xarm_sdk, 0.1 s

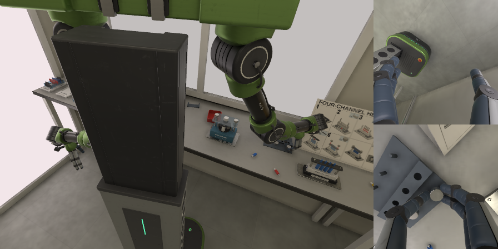R 455 -628 877, 0 0 -100, -82 -58 0, 16, tips 0 -17 145, 12 17 147, -12 16 147. L 195 548 764, -4 -24 -97, 87 47 -15, 126, tips 0 75 145, 12 -74 147, -12 -74 147. Base. Camera -453 -177 1663, 77 13 -63, 19 -98 4
right.set_servo_cartesian([455.4, -628.0, 876.6, 180.0, -0.1, -54.7])
right.set_gripper_position(111)
right.move_thumb(0.0, -17.4, 145.3)
right.move_index(11.5, 16.5, 146.9)
right.move_middle(-11.5, 15.8, 146.9)
left.set_servo_cartesian([195.4, 548.2, 764.4, -171.1, 11.0, 120.4])
left.set_gripper_position(850)
left.move_thumb(0.0, 75.2, 145.4)
left.move_index(11.5, -74.1, 146.5)
left.move_middle(-11.5, -74.1, 146.5)
base.move(0.0, 0.0, 0.0)

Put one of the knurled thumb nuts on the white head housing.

right.set_servo_cartesian([455.4, -628.0, 876.8, 180.0, -0.1, -54.7])
right.set_gripper_position(5)
right.move_thumb(0.0, -4.3, 139.8)
right.move_index(11.5, 5.8, 143.1)
right.move_middle(-11.5, 6.1, 143.1)
left.set_servo_cartesian([195.4, 548.3, 764.3, -171.1, 11.0, 120.4])
